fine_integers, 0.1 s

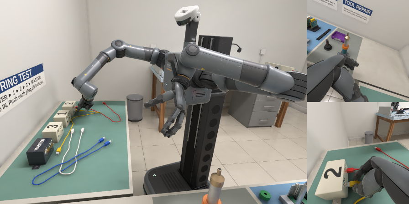R 621 -268 34, 58 -23 -78, -59 -79 -20, 0, tips 15 35 124, 24 57 126, 6 45 64, -14 42 56. L 392 374 251, 78 -12 -62, 18 -90 40, 96, tips 17 13 122, 29 -106 123, 6 -107 125, -18 -107 121. Base. Camera 615 848 506, -38 -85 -36, -92 38 5
62116,-26794,3409,27643,-10203,10257,6,1527,3475,12358,2440,5747,12575,560,4514,6360,-1350,4223,5643,39213,37414,25067,25380,4919,11779,9600,1685,1264,12196,2906,-10598,12349,560,-10690,12459,-1799,-10700,12100,0,0,0

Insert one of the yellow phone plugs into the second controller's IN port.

62546,-26900,3463,27649,-10187,10267,0,1772,4371,12105,2351,4639,12150,560,4470,6386,-1340,4227,5634,39206,37399,25074,25381,4912,11782,9600,1685,1264,12196,2906,-10598,12349,560,-10690,12459,-1799,-10700,12100,-3,0,4
